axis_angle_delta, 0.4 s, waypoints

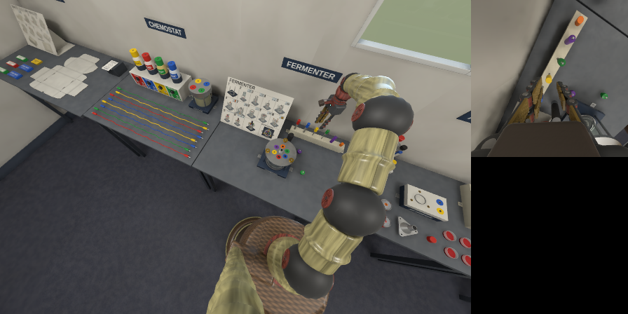R 781 -12 955, -1 0 -100, -88 -48 1, 33. Base. Camera 39 216 1722, 40 17 -90, 40 -92 0

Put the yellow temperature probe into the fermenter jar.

position: 0.1 0.1 -4.2; rotation: -0.70 -0.21 -0.69 0.7
base: 0.0 0.0 0.0
